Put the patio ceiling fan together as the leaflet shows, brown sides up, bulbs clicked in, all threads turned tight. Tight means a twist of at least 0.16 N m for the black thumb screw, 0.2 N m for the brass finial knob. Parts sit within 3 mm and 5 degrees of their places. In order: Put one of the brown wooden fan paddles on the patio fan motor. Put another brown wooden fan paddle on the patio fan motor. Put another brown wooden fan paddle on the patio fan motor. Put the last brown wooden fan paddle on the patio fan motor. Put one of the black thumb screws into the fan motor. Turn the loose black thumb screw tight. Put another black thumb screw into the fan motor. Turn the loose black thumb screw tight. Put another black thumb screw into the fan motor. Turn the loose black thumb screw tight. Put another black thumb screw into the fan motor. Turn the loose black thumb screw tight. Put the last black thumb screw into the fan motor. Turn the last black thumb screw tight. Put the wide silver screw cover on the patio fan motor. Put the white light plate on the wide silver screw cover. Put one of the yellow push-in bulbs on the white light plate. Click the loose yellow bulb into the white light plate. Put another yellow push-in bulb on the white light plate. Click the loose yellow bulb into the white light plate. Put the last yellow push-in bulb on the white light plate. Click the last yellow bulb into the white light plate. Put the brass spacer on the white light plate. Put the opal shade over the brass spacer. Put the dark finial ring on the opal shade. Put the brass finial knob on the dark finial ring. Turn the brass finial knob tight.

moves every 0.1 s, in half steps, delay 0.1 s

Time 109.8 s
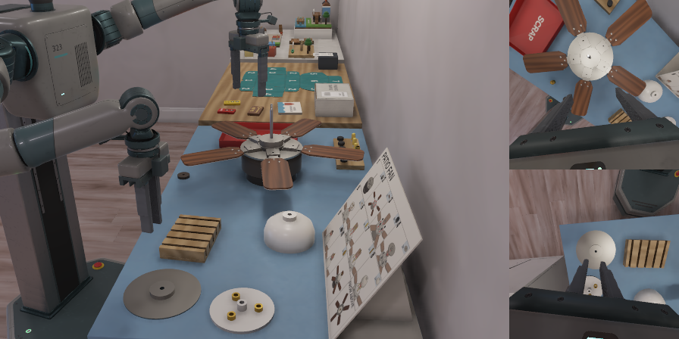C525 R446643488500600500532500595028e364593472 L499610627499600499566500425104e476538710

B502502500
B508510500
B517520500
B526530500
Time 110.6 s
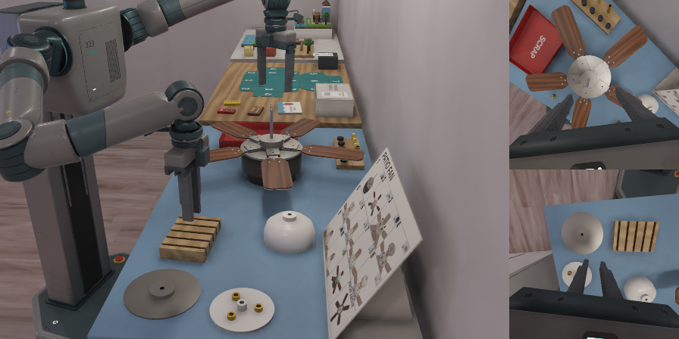C525 R469643501499600500532500595028e385593483 L522610640499600499567500426104e496538721

B537543501
B533538501
B527531500
B520523500
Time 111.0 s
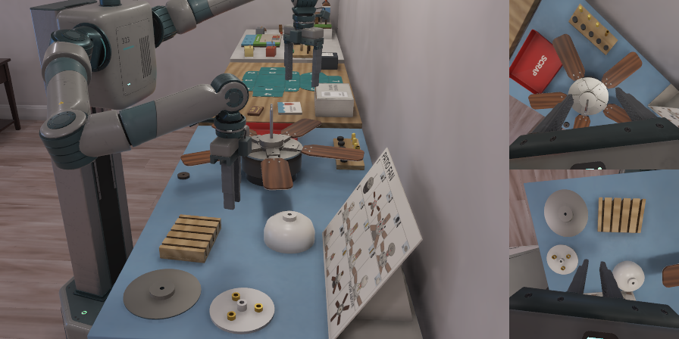C525 R491643512499600500532500595028e407593494 L543610652499600499567500426104e518538733

B511513500
hold
hold
hold
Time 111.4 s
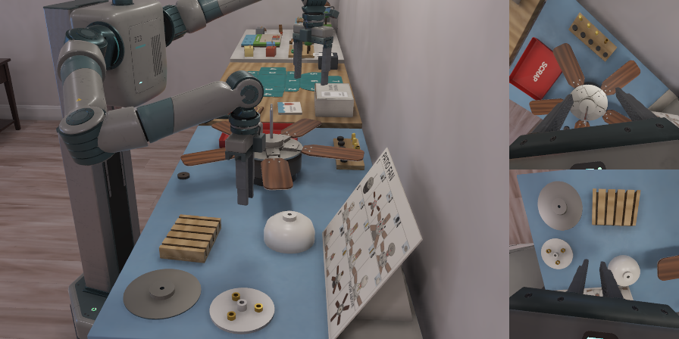C525 R496643515499600500532500595028e414593498 L549610655499600499567500426104e525537738

hold
hold
hold
hold
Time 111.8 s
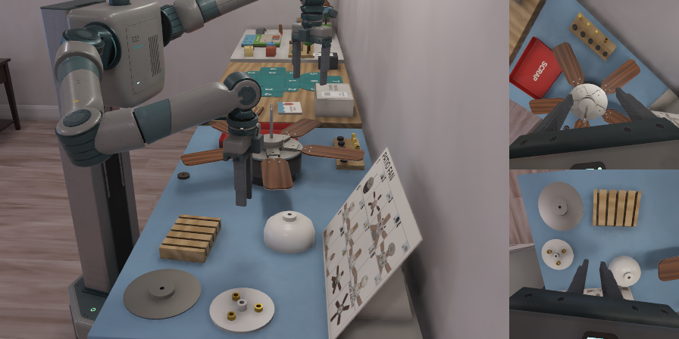C525 R496643515500600500532500595028e414593498 L548610655499600499567500426104e525538737

hold
hold
hold
hold
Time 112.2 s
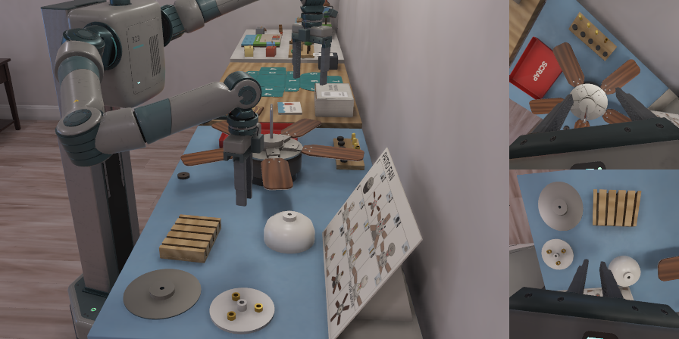C525 R495643515500600500532500595028e414593498 L548610655499600499567500426104e525538737

L513524505
L528550507
L548586508500502500500
L564612510500504500474
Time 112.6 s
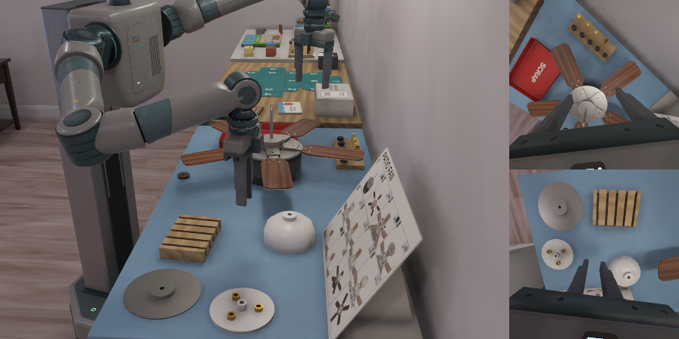C525 R495643515500600500532500595028e414593498 L551615655499600500567500426104e526539737

L576632511
L578640512499504498467
L581642513e521582470
L580640511500504496485
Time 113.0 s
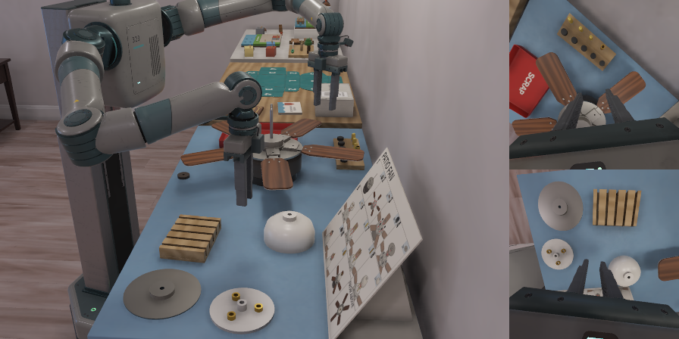C525 R496643515500600500532500595028e414593498 L563636657498600500565501424056e530551734

L580638511
L576634511501504497497
L565614511
L551588509
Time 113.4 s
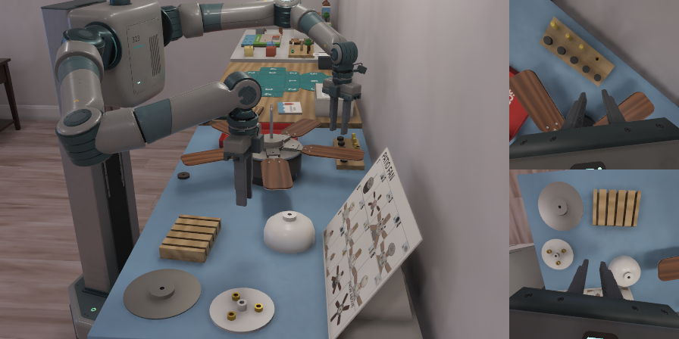C525 R496643515500600500532500595028e414593498 L576659658499600500564501423038e533565729

L531552505
hold
L504506503
hold
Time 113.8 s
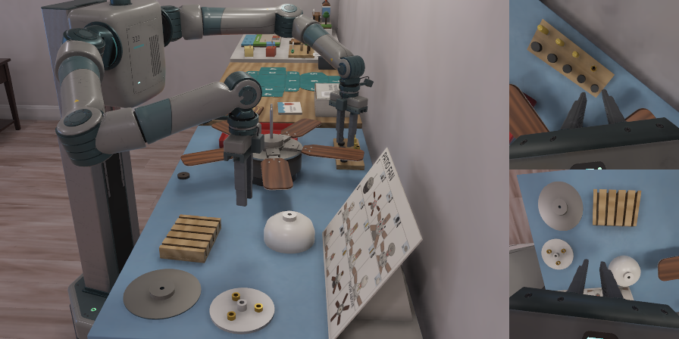C525 R496643515500600500532500595028e414593498 L581668659499600500563501423038e533573724

L499498503499500498500
hold
L498498501
hold
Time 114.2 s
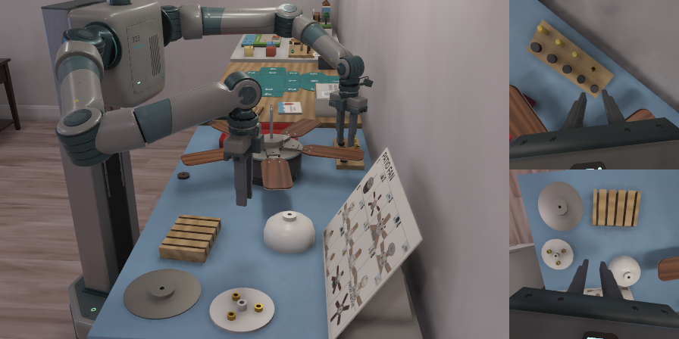C525 R496643515500600500532500595028e414593498 L582668659500600500563500423038e533573725

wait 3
L498498501
hold
hold
L497520499
L497542499
L497560499
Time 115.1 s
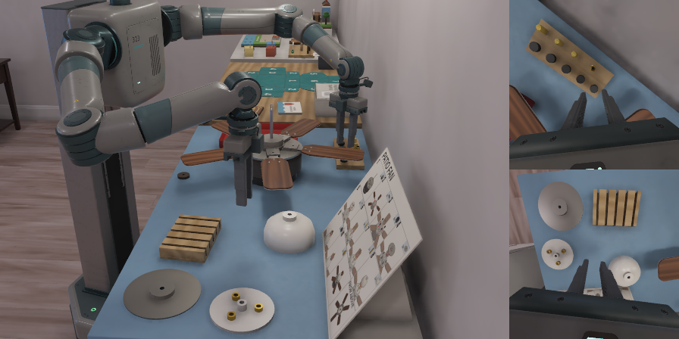C525 R496643515500600500532500595028e414593498 L582669659500600500563500423038e533573724

L498566501
L498560501
L496548502500500500500
L499530503
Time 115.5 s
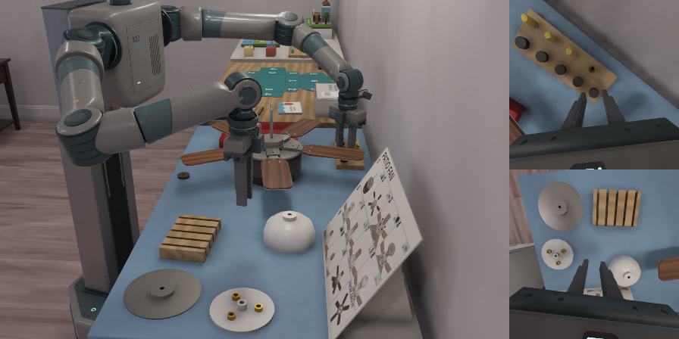C525 R496643515500600500532500595028e414593498 L581680659500600500563500423038e533579722

hold
hold
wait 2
L498498501500500500462
hold
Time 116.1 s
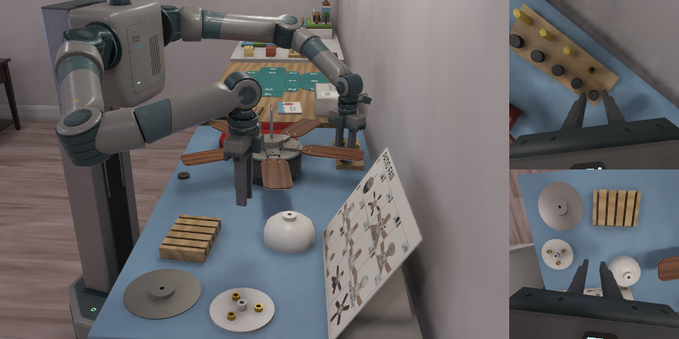C525 R496643515500600500532500595028e414593498 L581683659500600500563500423038e533582721

hold
hold
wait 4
L499482503
L499456503
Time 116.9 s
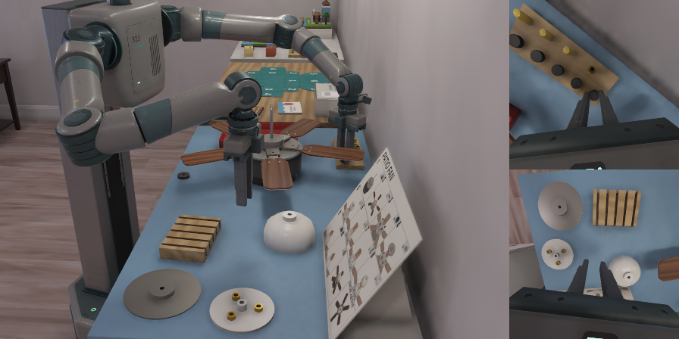C525 R496643515500600500532500595028e414593498 L581683659500600500563500423023e533582721

L495428503
Re505502502 L486406502500496500500e501442517
L461398503500490500500
L426398502500480500500
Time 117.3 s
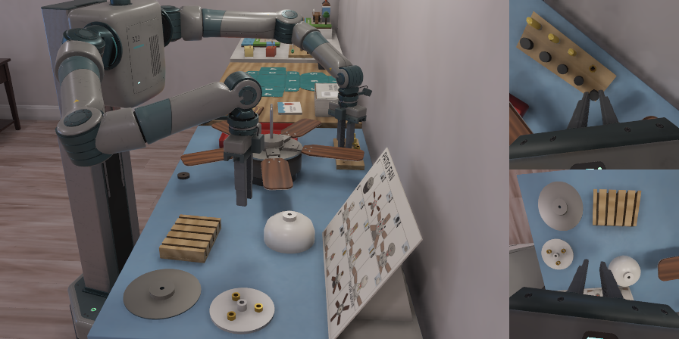C525 R496643515500600500532500595028e414593498 L581674659500600500564500423023e533576724

L391410503501470502500
L367420503499464503500
L356432504499462503500
L350440504499460503500e487450537
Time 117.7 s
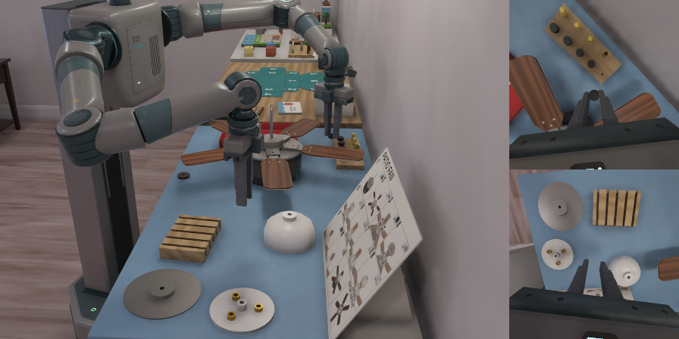C525 R495643515500600500532500595028e414593498 L567658658501600500574499433023e532564732

L349446503501458502500
L350452504501458502500
L363460505502462504500
L387468504500470504500
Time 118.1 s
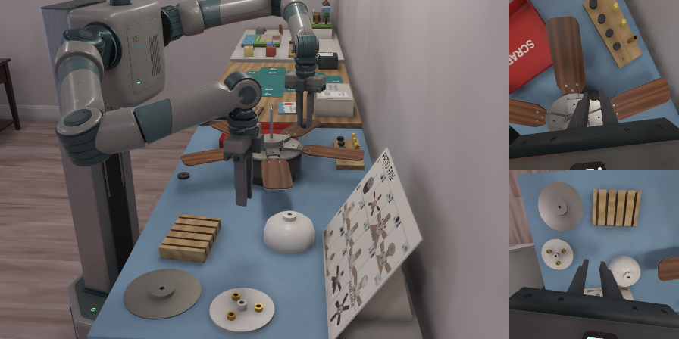C525 R496643515500600500532500595028e414593498 L543649658501600500587499451023e529556739

L422480504499480503500
L455488503499488503500
L478496501
hold
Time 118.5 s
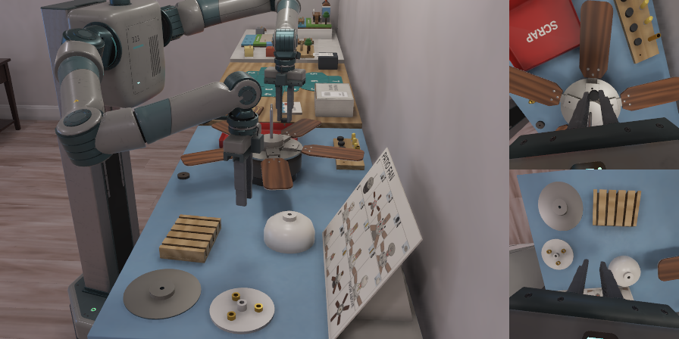C525 R496643515500600500532500595028e414593498 L528645659500600500593500464023e528553740

hold
hold
L497516504e503506492
L495532504502502499500
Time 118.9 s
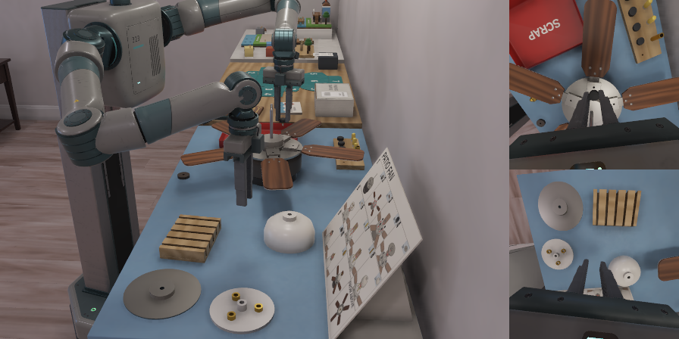C525 R496643515500600500532500595028e414593498 L527645659500600500594500465023e528553740

L496542506
L497540504
L499534503
L499530503
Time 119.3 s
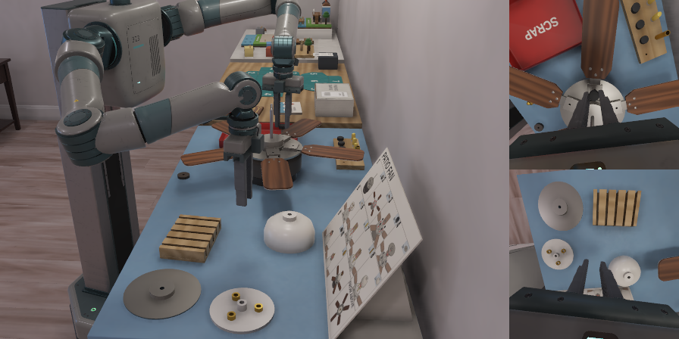C525 R496643515500600500532500595028e414593498 L527651659500600501593501464023e529555739

L499530503
L499528503
L499520503
L496512502498508501500
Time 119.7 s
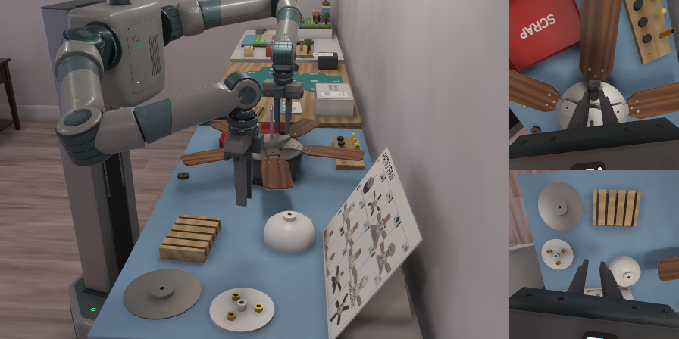C525 R496643515500600500532500595028e414593498 L527656659500600501593500464023e530558738

L496504502500546500500e501498497
L496502502500590500500
L496502502500624500500
L496502502498640501500e500498496
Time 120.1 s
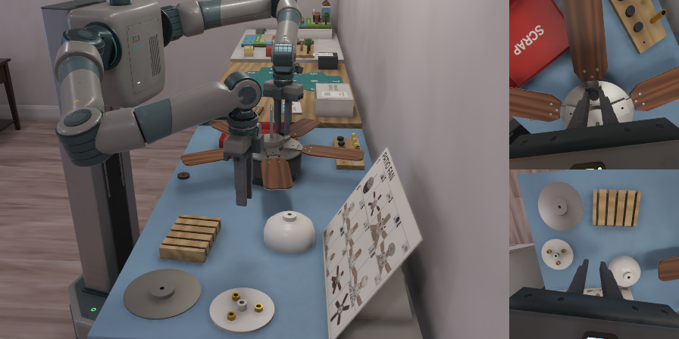C525 R495643515500600500532500595028e414593498 L527657659500600501579500439023e530559738

L496502500498646501500
L496502500498648501500
L496502500498650501500e501502497
L496502500498650501500
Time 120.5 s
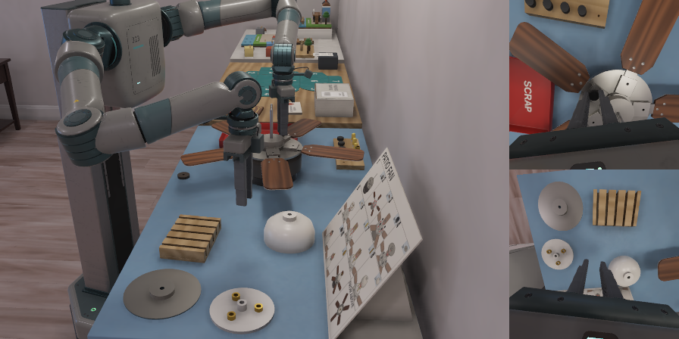C525 R496643515500600500532500595028e414593498 L527657659500600500510500400023e530558738

L496502500498650501500
L496502500498650501500e500500496
L496502500498648501500
L496502500500648500500
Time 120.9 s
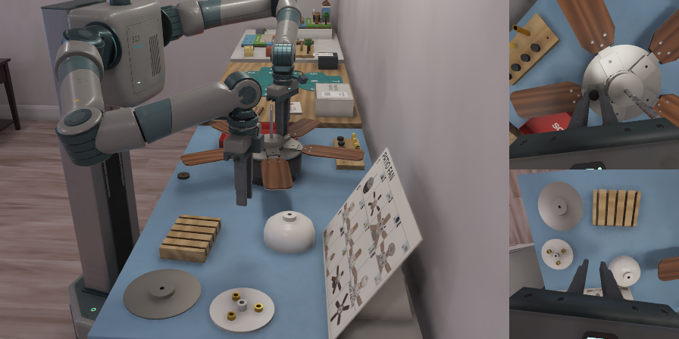C525 R496643515500600500532500595028e414593498 L527657659500600500433500426023e530558738

L495502498500648500500e502502495
L495502498500650500500
L495502498500650500500
L495502498500650500500e501498493
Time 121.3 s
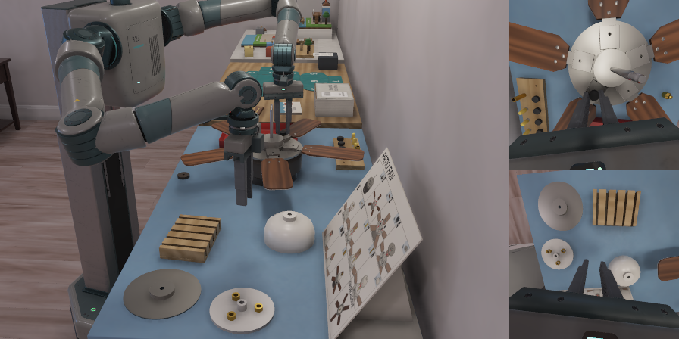C525 R496643515500600500532500595028e414593498 L527657659500600500400500500023e530557738

L495502498501650502500
L495502498501648502500
L495502498501648502500e503504496
L493502499499648503500
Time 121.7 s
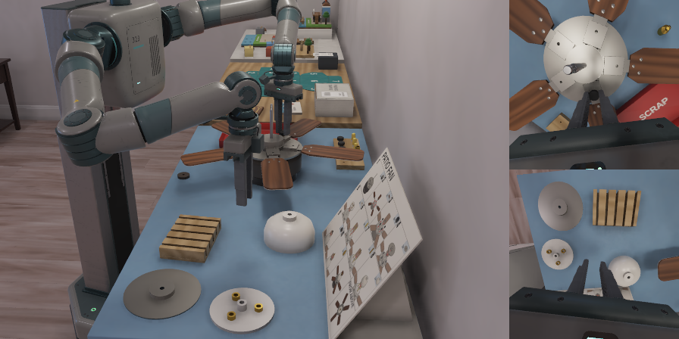C525 R496643515500600500532500595028e414593498 L527657659501600500433500574023e530557738

L493502499501650502500e502498495
L493502499501650502500
L493502499501650502500
L493502499501648502500e502500490
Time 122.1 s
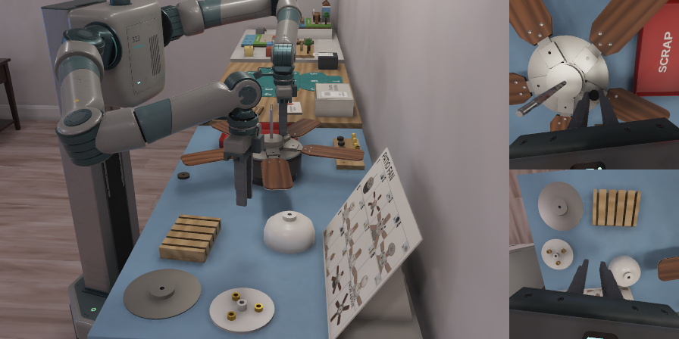C525 R496643515500600500532500595028e414593498 L527657659501600500509500600023e530557738

L493502499501648502500
L494502501501648502500
L494502501502650499500e502500490
L494502501502642499500
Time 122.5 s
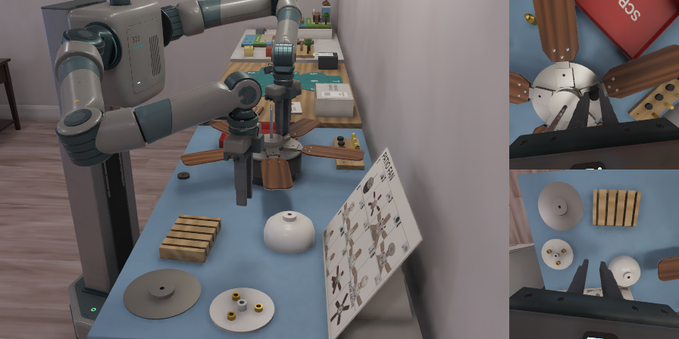C525 R496643515500600500532500595028e414593498 L527657659500600500580500560023e530557738

L494502501500604500500
hold
L494502501500524500500
hold
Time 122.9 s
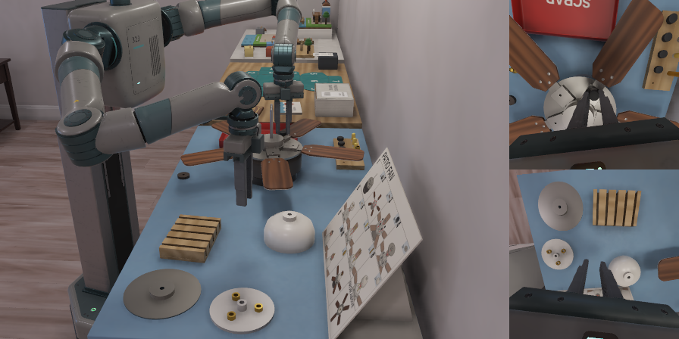C525 R496643515500600500532500595028e414593498 L527657659500600500599500511023e530556738

hold
hold
L494502501500454500510
L494502501500406500500e502502495
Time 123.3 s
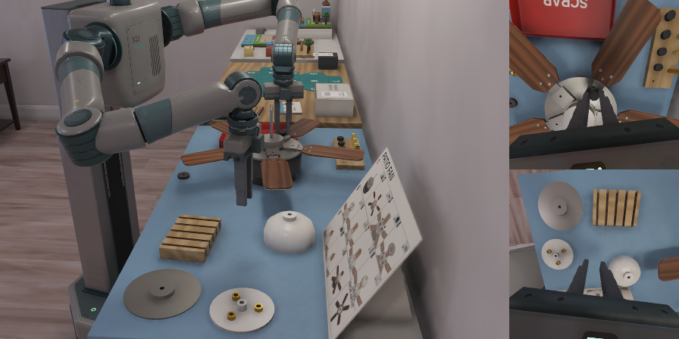C525 R496643515500600500532500595028e414593498 L527657659500600500600500510023e530557738

L496500502500370500500
L498496501500356500500e501500493
L499498503500352500500
L499498503500350500500e501504497
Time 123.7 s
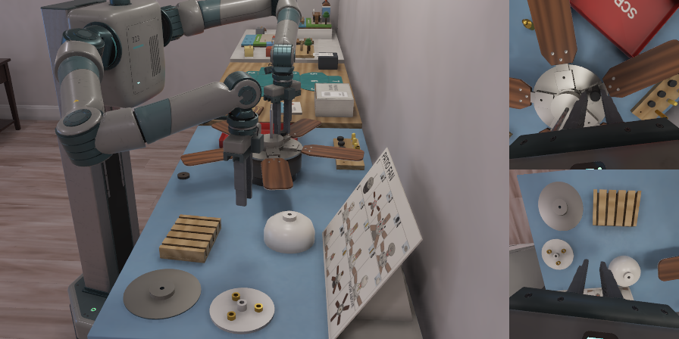C525 R495643515500600500532500595028e414593498 L527657659500600500570500571033e530557737

L499498503500350500500
L498498501500350500500e501500497
L498498501500350500500
L498498501500350500500
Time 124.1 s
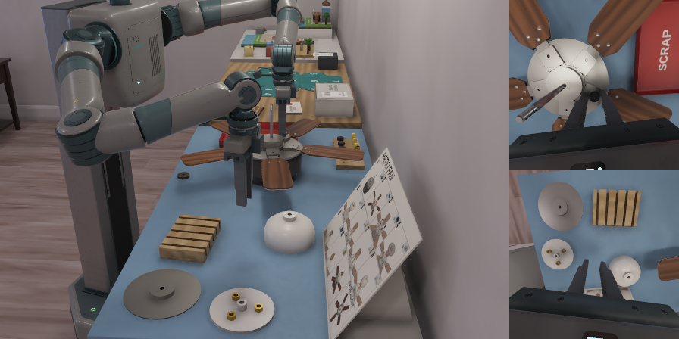C525 R496643515500600500532500595028e414593498 L527657659500600500493500600033e530557738

L498498501500350500500e501502497
L499500503500350500500
L499500503500350500500
L499500503500350500500e501504502
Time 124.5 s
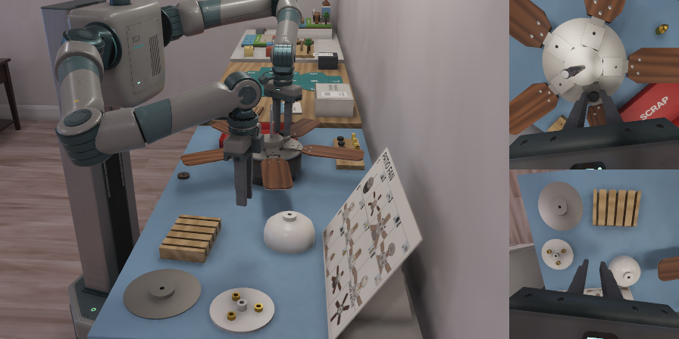C525 R496643515500600500532500595028e414593498 L527657659500600500420499561033e530557738

L499498503500348500500
L499498503500348500500e500498496
L498498501499350498500
L498498501499350498500
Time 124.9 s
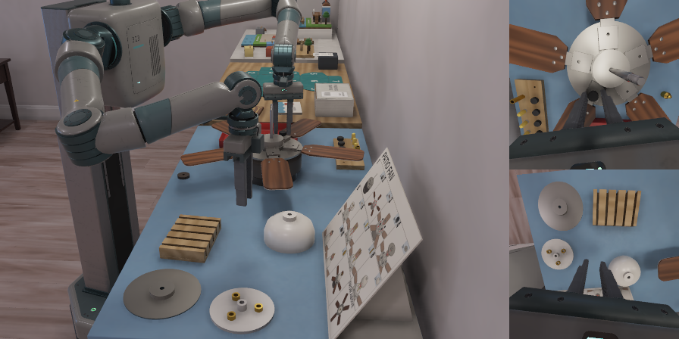C525 R496643515500600500532500595028e414593498 L527657659499600500402499480033e530558738

L498498501500350500500e501506497
L499500503500350500500
L499500503500350500500
L499500503500350500500e501504497
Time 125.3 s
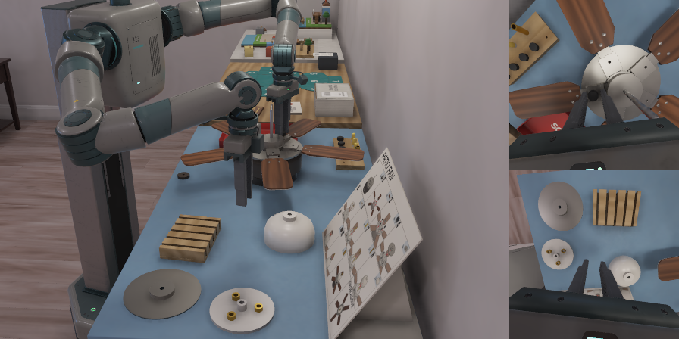C525 R496643515500600500532500595028e414593498 L527657659500600500450500413033e530558738

L498498501500350500500
L498498501500350500500
L498498501500350500500e501500497
L499498503500350500500
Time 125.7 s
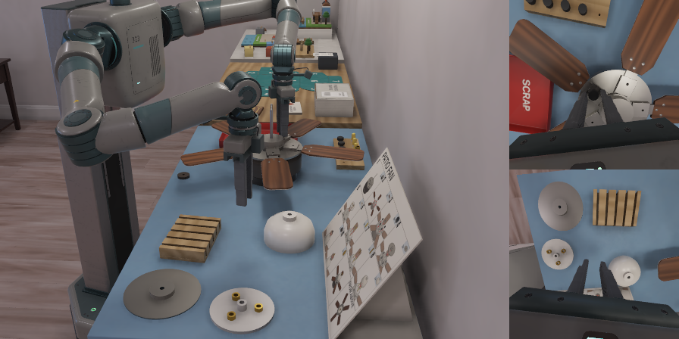C525 R496643515500600500532500595028e414593498 L527657659500600500532500405033e530559738

L499498503500350500500
L499498503500382500500
L498500501500430500467
L498500501500504500500e502498495
